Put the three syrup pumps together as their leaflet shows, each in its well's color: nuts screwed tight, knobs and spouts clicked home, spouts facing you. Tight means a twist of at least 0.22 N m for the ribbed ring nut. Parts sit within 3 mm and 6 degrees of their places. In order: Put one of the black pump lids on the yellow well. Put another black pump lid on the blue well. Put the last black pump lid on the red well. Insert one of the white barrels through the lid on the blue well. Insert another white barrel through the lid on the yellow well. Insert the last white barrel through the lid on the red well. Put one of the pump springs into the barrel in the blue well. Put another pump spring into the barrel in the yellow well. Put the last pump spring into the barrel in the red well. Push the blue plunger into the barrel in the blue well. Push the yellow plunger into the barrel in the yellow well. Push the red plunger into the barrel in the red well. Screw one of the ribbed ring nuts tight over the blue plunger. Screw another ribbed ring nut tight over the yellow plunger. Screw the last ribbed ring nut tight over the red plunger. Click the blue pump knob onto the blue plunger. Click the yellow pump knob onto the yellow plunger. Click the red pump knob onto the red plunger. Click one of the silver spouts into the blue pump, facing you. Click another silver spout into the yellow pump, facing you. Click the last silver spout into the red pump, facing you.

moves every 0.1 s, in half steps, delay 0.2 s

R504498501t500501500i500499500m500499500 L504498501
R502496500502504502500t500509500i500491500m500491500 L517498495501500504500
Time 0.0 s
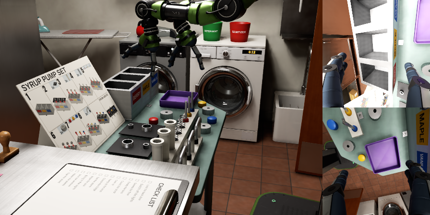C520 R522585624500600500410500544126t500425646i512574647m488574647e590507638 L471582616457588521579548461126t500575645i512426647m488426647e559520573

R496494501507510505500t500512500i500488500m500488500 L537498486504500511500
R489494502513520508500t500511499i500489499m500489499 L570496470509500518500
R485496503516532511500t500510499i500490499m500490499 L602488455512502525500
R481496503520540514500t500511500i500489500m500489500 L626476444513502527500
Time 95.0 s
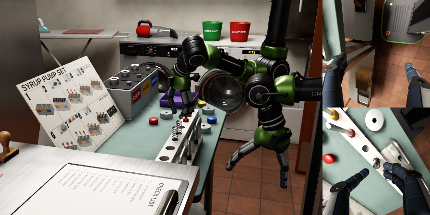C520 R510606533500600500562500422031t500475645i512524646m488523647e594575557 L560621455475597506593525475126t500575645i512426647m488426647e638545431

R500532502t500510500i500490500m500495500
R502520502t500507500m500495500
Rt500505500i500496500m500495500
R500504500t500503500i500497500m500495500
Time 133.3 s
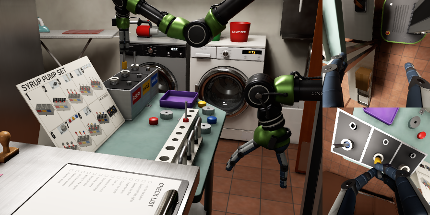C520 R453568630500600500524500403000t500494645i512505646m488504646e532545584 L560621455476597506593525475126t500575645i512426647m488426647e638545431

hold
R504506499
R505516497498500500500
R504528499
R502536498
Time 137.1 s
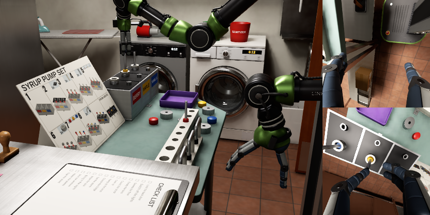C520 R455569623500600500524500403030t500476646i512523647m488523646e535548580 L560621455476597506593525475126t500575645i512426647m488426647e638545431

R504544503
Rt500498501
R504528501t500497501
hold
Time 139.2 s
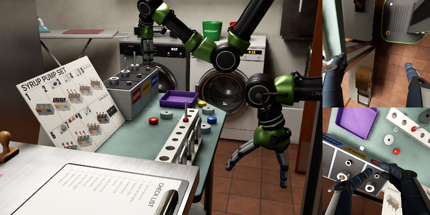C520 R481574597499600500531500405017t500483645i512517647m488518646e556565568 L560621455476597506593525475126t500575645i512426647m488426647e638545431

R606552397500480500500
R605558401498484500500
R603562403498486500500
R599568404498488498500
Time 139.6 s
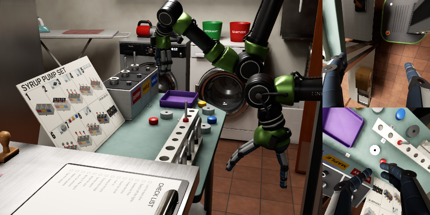C520 R498581581499600501541501409018t500482645i512517647m488517646e574573561 L560621455476597506593525475126t500575645i512426647m488426647e638545431

R594570409500490498500
R574568428
R554560451498496500500
R529542473
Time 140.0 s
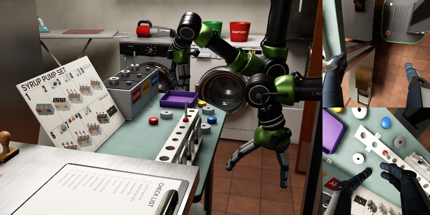C520 R513592566500600501547501412018t500482645i512517647m488517646e595575559 L560621455475597506593525475126t500575645i512426647m488426647e638545431

R515524486498498500500
hold
hold
hold
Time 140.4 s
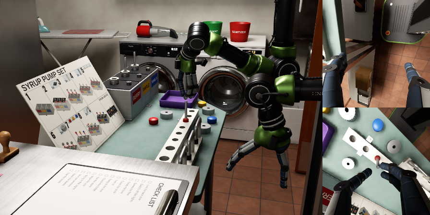C520 R518598561500600500548500412018t500482645i512517647m488517646e605575560 L560621455475597506593525475126t500575645i512426647m488426647e638545431

hold
hold
hold
R498500502
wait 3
R500500500
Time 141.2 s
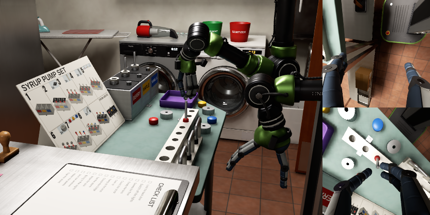C520 R518599561500600500548500412018t500482645i512517647m488517646e605575561 L560621455475597506593525475126t500575645i512426647m488426647e638545431

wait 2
R502522502
R501544504
R501558504
R502554502t500503500i500495500m500496500
R502538500t500504500m500495500
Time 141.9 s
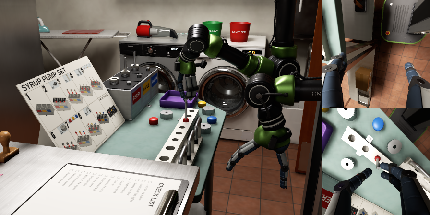C520 R518601561500600500548500412018t500482645i512517647m488517646e606575561 L560621455475597506593525475126t500575645i512426647m488426647e638545431

R502522500i500494500
R500510500t500504501i500494500m500495500
Rt500504500i500494500m500495500
Rt500505500i500494500m500495500
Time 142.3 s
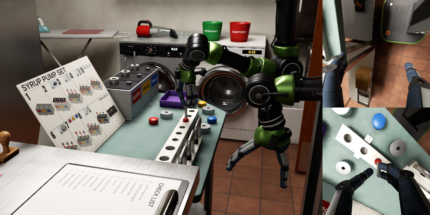C520 R518608562500600500548500412010t500485645i512512647m488513646e608575561 L560621455475597506593525475126t500575645i512426647m488426647e638545431

Rt500505500m500495500
Rt500505500m500495500
Rt500501499i500498499m500499499
Rt500503498i500496498m500497498
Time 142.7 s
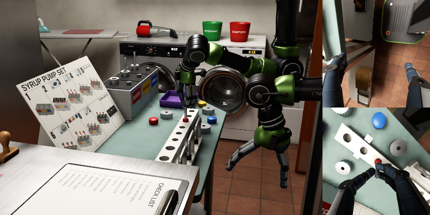C520 R518609562500600500548500412000t500490646i512506647m488508647e608575561 L560621455475597506593525475126t500575645i512426647m488426647e638545431

hold
R500496500t500504499i500496499m500496499
R502480500i500497499
R500460500
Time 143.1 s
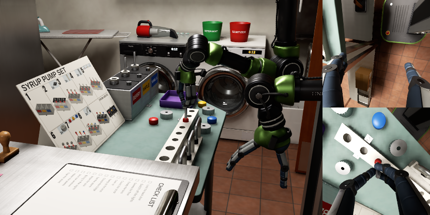C520 R518609562500600500548500412000t500491645i512504646m488507646e608575561 L560621455475597506593525475126t500575645i512426647m488426647e638545431

R500442500i500497499
R493430503
R475422514500502500500
R453420526
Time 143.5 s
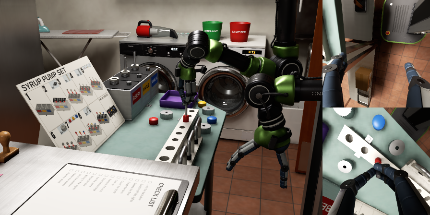C520 R518604562500600500548500412000t500492645i512503646m488506646e607575561 L560621455475597506593525475126t500575645i512426647m488426647e638545431

R426418539
R408420548500502500500
R396420556500504500500
R392422560500506500500
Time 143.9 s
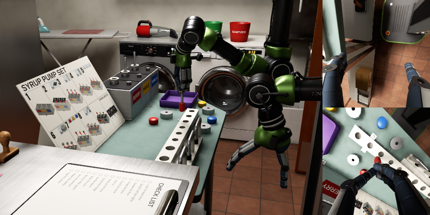C520 R512592565500600500547500412000t500493645i512502646m488505646e597575559 L560621455475597506593525475126t500575645i512426647m488426647e638545431

R389426561500510500500
R389430561502514500500
R385438562502514500500
R383444564502514500500
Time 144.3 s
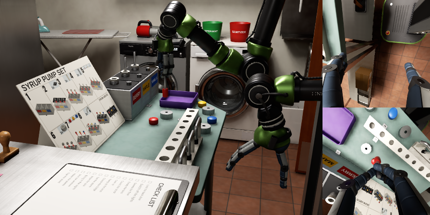C520 R496580573500600499545499411000t500493645i512502646m488505646e575573559 L560621455475597506593525475126t500575645i512426647m488426647e638545431

R380452566500512500500
R380458568500510502500
R378464569500508502500
R378468569502508502500
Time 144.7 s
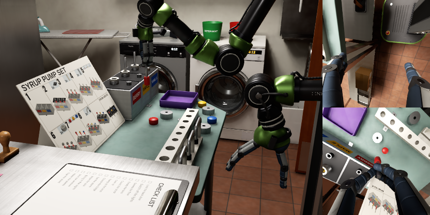C520 R477572583501600500538500408000t500493645i512502646m488505646e554565562 L560621455475597506593525475126t500575645i512426647m488426647e638545431

R380476568
R387484563502506502500
R409498551
R437510535
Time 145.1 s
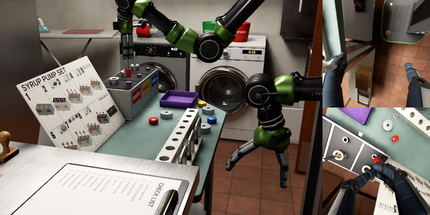C520 R458567593501600500534500406000t500493645i512502646m488505646e538553567 L560621455475597506593525475126t500575645i512426647m488426647e638545431

R464514518
hold
hold
hold
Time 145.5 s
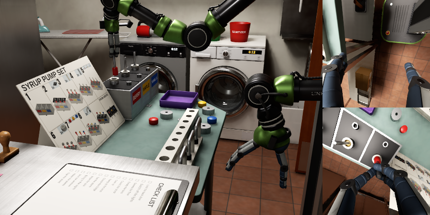C520 R445567600501600500532500405000t500493645i512502646m488505646e529545570 L560621455476597506594525475126t500575645i512426647m488426647e638545431

R502498500
hold
hold
hold
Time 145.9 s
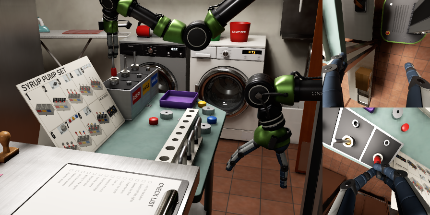C520 R445568600500600500532500405000t500493645i512502646m488505646e529545570 L560621455475597506593525475126t500575645i512426647m488426647e638545431

hold
R504496499
hold
hold
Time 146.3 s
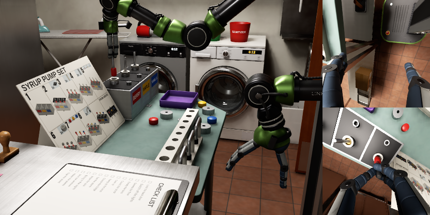C520 R445568600500600500532500405000t500493645i512502646m488505646e529545571 L560621455476597506593525475126t500575645i512426647m488426647e638545431

hold
R502508498
R501518496
R503528496
R504534499
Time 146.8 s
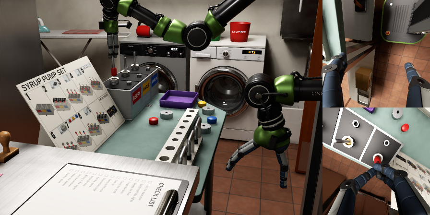C520 R445568600500600500532500405000t500493645i512502646m488505646e529545570 L560621455476597506593525475126t500575645i512426647m488426647e638545431

R506546503
R506556503
R504566503t500503498i500498499m500498499
R504568501
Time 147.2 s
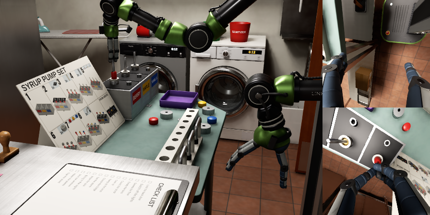C520 R445573600500600500532500405000t500493645i512502646m488504646e531547570 L560621455476597506593525475126t500575645i512426647m488426647e638545431

R502564500t500503499
R502558500
R504556499
R504554499
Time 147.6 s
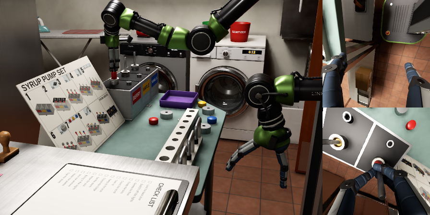C520 R445582600500600500532500405000t500493644i512500645m488502644e533549570 L560621455476597506593525475126t500575645i512426647m488426647e638545431

R505534497
R503514496t500503499m500503502
R502502498t500499500i500506502m500508503
R502494498t500490501i500517503m500516504
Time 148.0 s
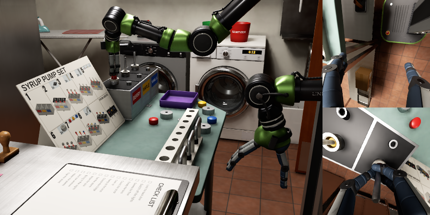C520 R445588601500600501532501405000t500492645i512499644m488500643e534550570 L560621455475597506593525475126t500575645i512426647m488426647e638545431

R502476498t500484500i500523502m500522503
R505452497t500486500i500523502m500522503
R505422497i500520502m500521503
R503398496i500514501m500514501
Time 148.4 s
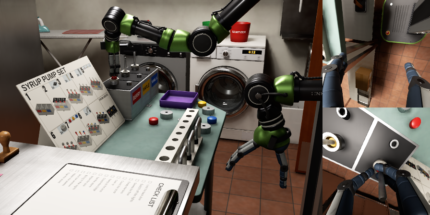C520 R445587601500600500532500405006t500484646i512508645m488508644e534550570 L560621455476597506593525475126t500575645i512426647m488426647e638545431

R502398498i500503500m500503500
R502412500i500498500m500497500
R502442500i500496500
Ri500497500m500497500
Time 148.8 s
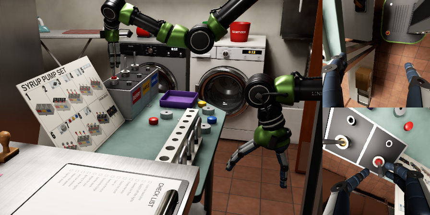C520 R445574600500600500532500405034t500476645i512528647m488528647e531547570 L560621455475597506593525475126t500575645i512426647m488426647e638545431

Ri500498500
hold
hold
hold
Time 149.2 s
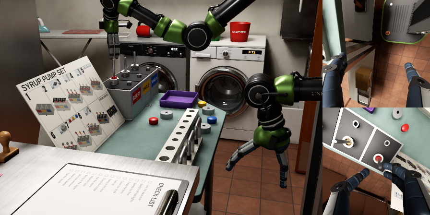C520 R445567600500600500532500405030t500476645i512524646m488524647e529545570 L560621455476597506594525475126t500575645i512426647m488426647e638545431

R507498485
R512500470
R514504456
R517508452
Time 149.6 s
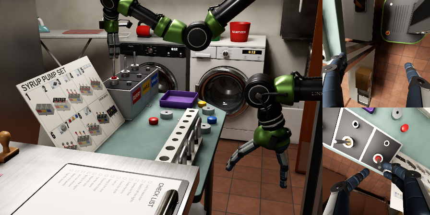C520 R445567600500600500532500405030t500476645i512523646m488523647e529545570 L560621455476597506593525475126t500575645i512426647m488426647e638545431

R511516463
R508524477498500500500
R505530493
R504532503
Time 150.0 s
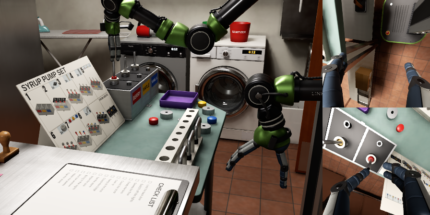C520 R447569593500600501532500405030t500476645i512523646m488523647e531548567 L560621455476597506593525475126t500575645i512426647m488426647e638545431

R503540505
R503544505
R504538503t500497502
R504530503
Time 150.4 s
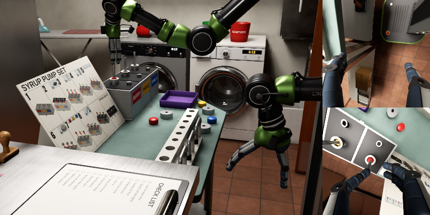C520 R447572593499600501532501405028t500478644i512523646m488523647e532549567 L560621455475597506593525475126t500575645i512426647m488426647e638545431

Rt500496503
hold
Rt500495503
hold
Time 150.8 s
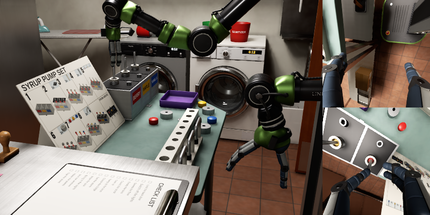C520 R447574593499600501532501405028t500478644i512523646m488523647e533550567 L560621455475597506593525475126t500575645i512426647m488426647e638545431

R502516500t500495502
R504502501t500495502
R506484501t500494502
R518470499
R537464497
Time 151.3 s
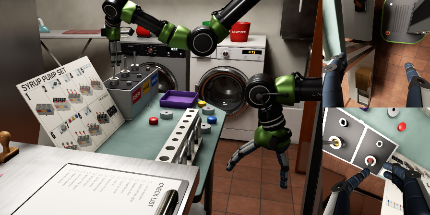C520 R448573593499600501532501405030t500476646i512523646m488523647e533549567 L560621455475597506593525475126t500575645i512426647m488426647e638545431

R569476492500498500500t500501499
R598502487500496500500t500503499
R615534484500494500500t500503499
R617562483500492500500t500498499i500504500m500504500
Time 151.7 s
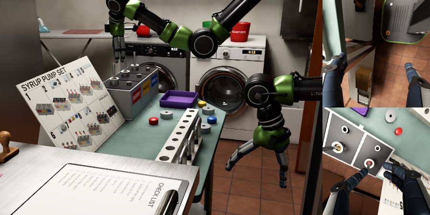C520 R453569593500600500533500406033t500473646i512523646m488523647e535551567 L560621455476597506594525475126t500575645i512426647m488426647e638545431

R613584484t500489499i500513500m500512500
R608596485500494498500t500485500i500516500m500515500
R602604486500494498500
R600606488t500494500
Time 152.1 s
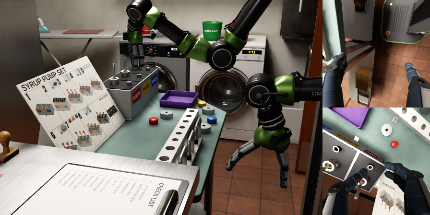C520 R471579590499600500536500407045t500468645i512530647m488530647e551563565 L560621455476597506593525475126t500575645i512426647m488426647e638545431

R596610487500496500500
R594612487500496500500
R588616487m500501500
R579614488
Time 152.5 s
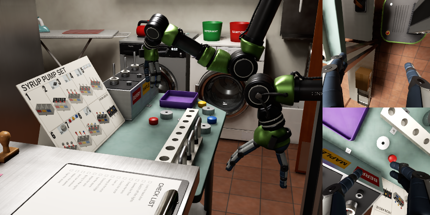C520 R486596588500600500539500408062t500460646i512539646m488539647e570571563 L560621455476597506593525475126t500575645i512426647m488426647e638545431

R563600491500498500500
R544580494
R525550496
hold
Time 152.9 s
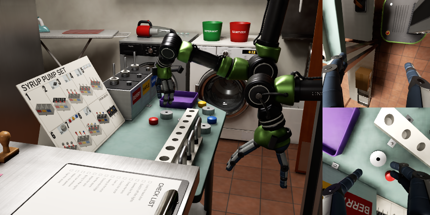C520 R498613587500600500540500408062t500460646i512539646m488539647e587575560 L560621455475597506593525475126t500575645i512426647m488426647e638545431

hold
R502504500
hold
hold
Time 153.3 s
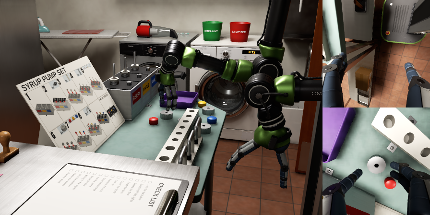C520 R500617586500600500540500408062t500460646i512539646m488539647e591575560 L560621455475597506593525475126t500575645i512426647m488426647e638545431

hold
hold
R500500500
R498500500
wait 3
R502522500
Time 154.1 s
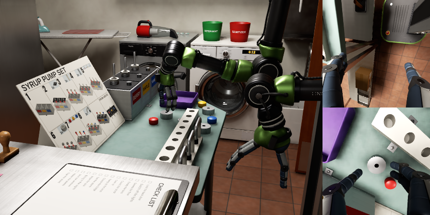C520 R500618586500600500540500408062t500460646i512539646m488539647e591575560 L560621455475597506593525475126t500575645i512426647m488426647e638545431

R504542503498500502500
R504556503
R502554502t500504500i500496500m500496500
R502538500t500507500i500494500m500494500
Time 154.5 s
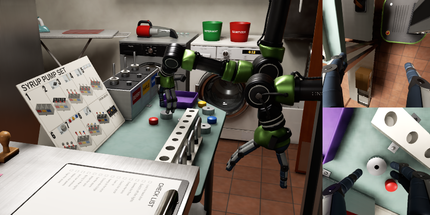C520 R500621587500600500540500408062t500460646i512539646m488539647e591575560 L560621455475597506593525475126t500575645i512426647m488426647e638545431

R500522500t500513498i500490499m500490499
Rt500503500i500497500m500497500
Rt500503500i500495500m500495500
Rt500516496i500488498m500487497
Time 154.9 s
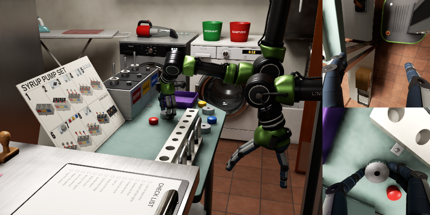C520 R500627587500600499540500408047t500468645i512532646m488532646e592575560 L560621455475597506593525475126t500575645i512426647m488426647e638545431

Rt500533487i500475493m500474492
Rt500540480i500469489m500468488
Rt500534485i500472491m500472491
R502496502t500529489i500474492m500474492
R499480506t500525491i500477493m500476493
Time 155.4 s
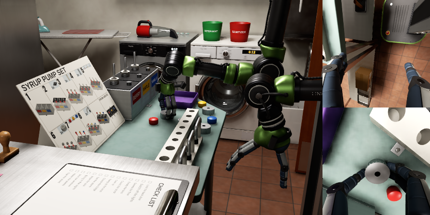C520 R500627587500600499540500408042t500472644i512531646m488531646e592575560 L560621455475597506593525475126t500575645i512426647m488426647e638545431

R496458513500498500500t500524492i500478494m500478494
R484432532500496500500t500523493i500480495m500479495
R474410552500494500500t500522493
R463398570500492500500i500481495m500480495
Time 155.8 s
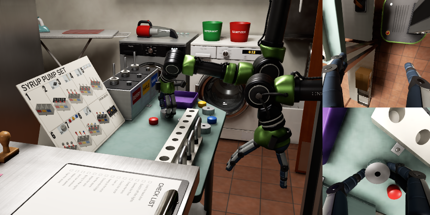C520 R500625587499600499540500408042t500471644i512531646m488531646e592575560 L560621455475597506593525475126t500575645i512426647m488426647e638545431

R459392582500492500500t500521494
R456394587502492498500i500482495m500481495
R455394589502490498500
R455396591502488500500t500520494
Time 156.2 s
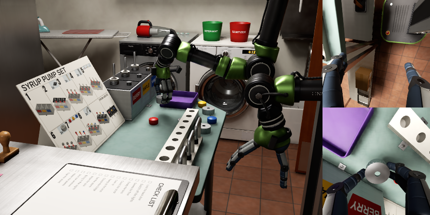C520 R495611596499600499544499410042t500471644i512531646m488531646e584574562 L560621455475597506593525475126t500575645i512426647m488426647e638545431

R455396593500488500500
R455398593500488500500m500482495
R452400595500486500500
R450404597502486500500
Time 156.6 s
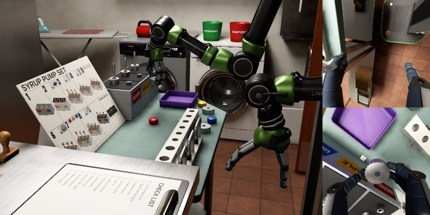C520 R487595611500600500549500413043t500471644i512531646m488531646e571571569 L560621455475597506593525475126t500575645i512426647m488426647e638545431

R449408601502484500500
R448412604502486500500
R447420610502486502500
R445430614502486502500
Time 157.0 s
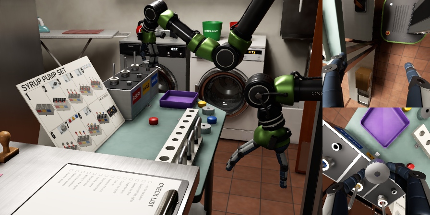C520 R479580626500600500555499416043t500471644i512531646m488531646e558564578 L560621455475597506593525475126t500575645i512426647m488426647e638545431

R442442618502486502500
R442460616502486500500
R448478608500488500500
R461502582500490500500
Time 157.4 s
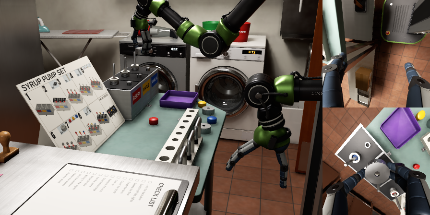C520 R470569643500600500561500421043t500471644i512531646m488531646e546554590 L560621455475597506593525475126t500575645i512426647m488426647e638545431

R474516556
R487518528502496502500
hold
hold
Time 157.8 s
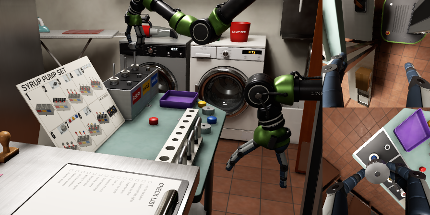C520 R463568658501600500566499425043t500471644i512531646m488531646e540544599 L560621455476597506593525475126t500575645i512426647m488426647e638545431

hold
hold
hold
hold
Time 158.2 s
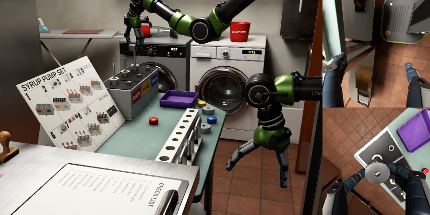C520 R462570659500600500566500425043t500471644i512531646m488531646e540544600 L560621455475597506593525475126t500575645i512426647m488426647e638545431

hold
R503496496
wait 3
R503512494
R503526494
R503536492
R503540494
